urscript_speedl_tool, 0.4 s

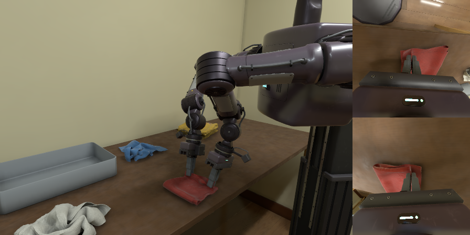R 63 443 843, -10 95 -29, 68 28 68, 3. L 138 444 765, -30 95 -10, -67 -28 -68, 3. Base. Camera 1271, 0 25 97, 100 -2 0

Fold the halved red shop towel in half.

speedl(in_tool([0.000, -0.008, 0.001, 0.00, 0.00, 0.00]), a=5) # right
rq_move(205) # right
speedl(in_tool([0.000, 0.010, 0.000, 0.00, 0.00, 0.00]), a=5) # left
rq_move(204) # left
set_base([0.000, 0.000, 0.000])
